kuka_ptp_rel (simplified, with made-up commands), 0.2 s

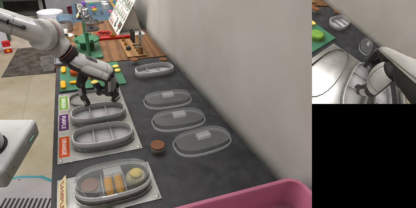R joints -11 -22 135 -2 34 -20, 476 113 65, 1 0 -100, 96 29 1, 49, tips 21 18 177, 21 114 178, 9 62 105, -14 57 93, -30 56 85. Torso joints 320. Base. Camera 666 -704 563, 1 84 -54, 100 -1 1

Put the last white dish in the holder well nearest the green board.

PTP_REL {A1 -5.44, A2 4.84, A3 -4.54, A4 -5.83, A5 -0.86, A6 9.60}
GRIP(49.0)
